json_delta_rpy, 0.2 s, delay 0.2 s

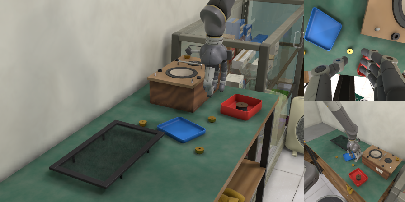R 490 -136 130, -1 -4 -100, -13 -99 5, 34, tips 0 -30 175, 30 27 178, 0 28 178, -30 27 178. Base. Camera 378 1218 683, 22 -88 -41, -97 -24 -1

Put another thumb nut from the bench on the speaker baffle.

{"arm": {"position": {"x": -1.7, "y": 4.0, "z": -23.8}, "rotation": {"roll": -0.1, "pitch": 0.1, "yaw": 6.1}}}
